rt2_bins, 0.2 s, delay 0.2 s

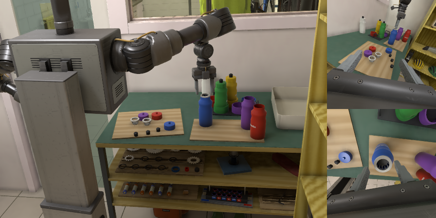R 545 -414 196, 0 0 -100, 40 -92 0, 64. L 379 113 201, 50 -85 -18, -86 -51 -1, 95. Base. Camera -1026 -658 830, 87 26 -41, 25 -97 -7

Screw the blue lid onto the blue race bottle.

0 117 159 120 129 129 182 82 128 128 128 128 128 128 34 128 128 128
